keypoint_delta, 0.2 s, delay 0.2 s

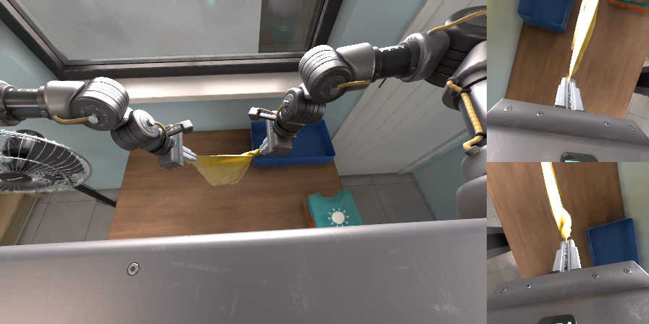R 64 518 329, -31 95 8, -2 -9 100, 2. L -164 541 312, 37 91 20, 14 15 -98, 2. Base. Camera 856, 0 88 48, 100 0 0

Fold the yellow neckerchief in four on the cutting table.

R499511497501500497499498506 L506485508485508477488509487 B500500500
